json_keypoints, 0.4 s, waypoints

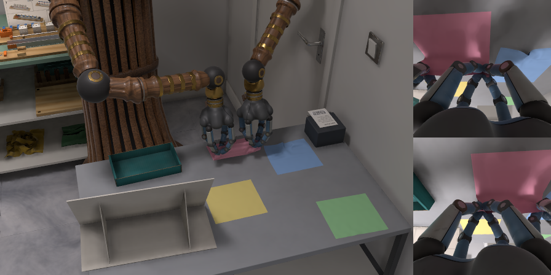R 629 98 57, 23 -6 -97, 84 51 17, 8, tips 0 -10 178, 11 1 177, -1 17 175, -11 3 177. L 665 241 58, 23 -6 -97, -49 85 -17, 4, tips 0 12 177, 11 2 175, -1 -12 177, -12 -1 177. Base. Camera 1887 -674 1296, -68 39 -62, 50 87 -1
{"right": {"points": [601.0, 105.1, 173.7, 617.4, 91.1, 54.9, 640.6, 105.3, 59.6], "thumb": [0.0, -10.4, 177.8], "index": [10.6, 1.3, 177.1], "middle": [-1.0, 16.8, 175.4], "ring": [-11.4, 3.0, 177.2]}, "left": {"points": [636.8, 248.2, 174.1, 658.8, 251.2, 55.5, 670.8, 230.4, 59.7], "thumb": [0.0, 12.1, 176.6], "index": [10.9, 1.7, 175.5], "middle": [-0.7, -11.8, 176.9], "ring": [-12.0, -1.4, 177.0]}, "base": [0.0, 0.0, 0.000]}

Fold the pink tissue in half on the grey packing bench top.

{"right": {"points": [598.7, 105.8, 175.0, 615.7, 92.0, 56.3, 638.0, 105.6, 60.9], "thumb": [0.0, -8.1, 176.8], "index": [8.5, 0.1, 176.0], "middle": [-0.1, 18.1, 176.4], "ring": [-8.2, 0.2, 176.1]}, "left": {"points": [635.0, 248.8, 175.3, 658.2, 249.8, 57.2, 668.0, 232.7, 60.7], "thumb": [0.0, 7.8, 174.2], "index": [5.0, 0.1, 172.1], "middle": [0.1, -4.0, 172.6], "ring": [-3.1, 0.3, 171.9]}, "base": [0.0, 0.1, 0.000]}
